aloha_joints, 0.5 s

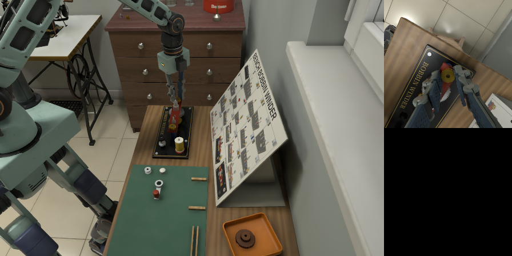R joints -51 40 14 93 -12 48 92, 283 472 876, 0 0 -100, 37 93 0, 24. Torso joints 336. Base. Camera 766 -279 1512, -37 65 -67, 89 46 -4
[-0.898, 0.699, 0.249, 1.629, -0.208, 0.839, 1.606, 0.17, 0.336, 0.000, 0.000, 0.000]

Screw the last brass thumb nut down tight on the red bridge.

[-0.890, 0.701, 0.261, 1.629, -0.219, 0.841, 1.556, 0.09, 0.336, 0.000, 0.000, 0.000]
